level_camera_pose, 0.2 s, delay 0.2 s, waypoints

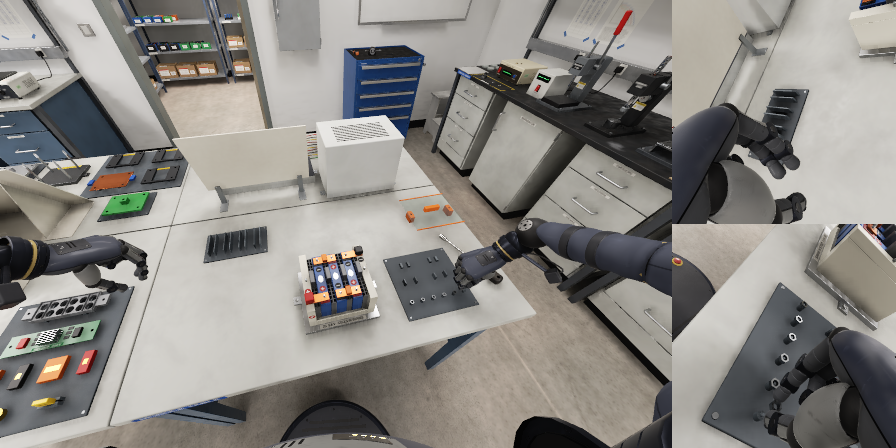R 378 635 334, 1 100 0, -98 1 -21, 1, tips 15 36 125, 16 59 126, 6 43 74, -10 40 66, -22 39 59. L -418 434 241, 0 100 -1, -53 -1 -85, 19, tips 15 -30 124, 24 -64 125, 7 -64 125, -10 -40 66, -22 -39 60. Base. Camera 677, 0 74 67, 100 0 0
R594659333501600500402501479001t500500500i500500500m500500500r500500500l500500500 L396609310500600499447499415019t500500500i500500500m500500500r500500500l500500500 B500500500

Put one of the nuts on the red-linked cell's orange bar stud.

R585652334501600500400501496000t501508497i501493497m501500497r500500498l501501497 L396609310500600499447500415019i500500499m500501500
